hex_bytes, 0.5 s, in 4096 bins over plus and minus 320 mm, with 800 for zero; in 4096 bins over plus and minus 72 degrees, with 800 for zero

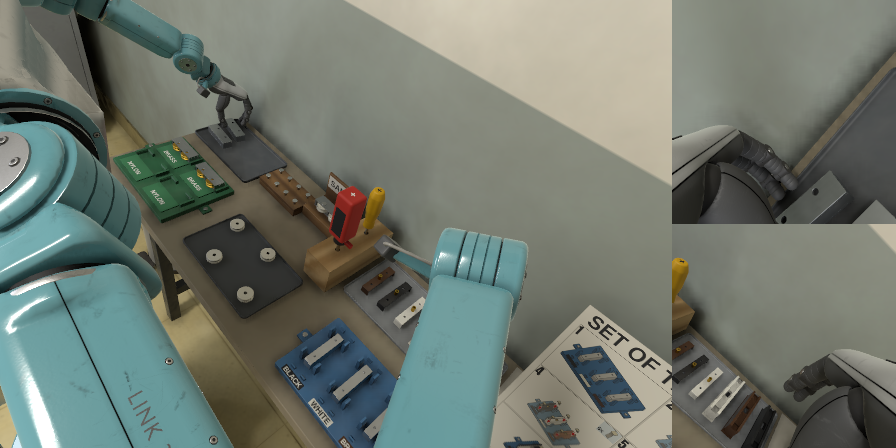R 230 443 288, 0 100 0, 74 0 67, 96, tips 15 -12 123, 21 106 124, 4 106 125. L -174 666 1006, 0 100 0, -83 0 -56, 37, tips 15 -21 125, 24 -72 126, 6 -74 125. Base. Camera 706, 12 71 70, 99 -17 0

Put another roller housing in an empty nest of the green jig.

80080080080080080000080080080080080080080080080080780085780180181BD078017DE8008008317FD80082E800800800800
